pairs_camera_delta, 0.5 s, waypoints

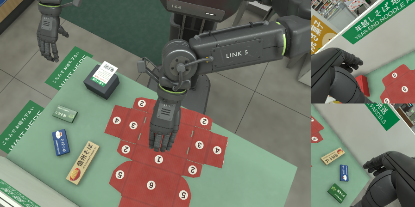R -315 -188 816, -1 37 93, -26 90 -36, 81, tips 13 -10 103, 18 89 104, 3 90 105, -11 90 102, -24 88 86. L 7 61 617, -1 37 93, 26 -90 36, 81, tips 13 10 103, 18 -89 104, 3 -90 105, -11 -90 102, -24 -88 86. Base. Camera 1080, 1 -37 -93

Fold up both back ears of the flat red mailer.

R: rotation rx=-0.1 ry=+0.0 rz=+0.0 | L: position x=+0 y=-2 z=+0 rotation rx=-0.1 ry=+0.0 rz=+0.0 | base forward=+50 left=+26 turn_left=-2.0
